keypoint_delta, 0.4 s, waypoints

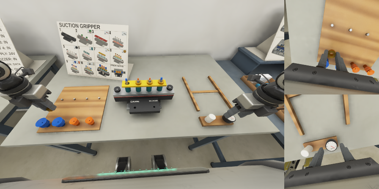R 390 367 178, 0 100 0, 100 0 5, 53. L -411 364 211, 0 100 0, 100 0 5, 24. Base. Head -3 52. Camera 426, 0 79 61, 100 0 0

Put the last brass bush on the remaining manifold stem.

R500500500 L619428530493500499507500499 B500500500 E500500
